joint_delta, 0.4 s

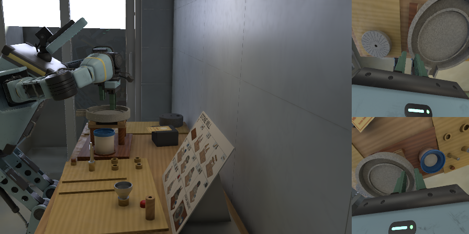R joints 134 49 -84 108 -76 102 -110, 476 -236 1011, -1 1 -100, -16 -99 -1, 22. L joints 134 7 -81 98 103 -98 83, 413 -42 1015, 3 0 -100, -18 -98 0, 22. Torso joints 358. Base. Camera 572 -1799 1358, 12 96 -24, 99 -12 3

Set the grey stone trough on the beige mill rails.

R515521493528509498803500 L485507517487487481185500 T499 B500500500
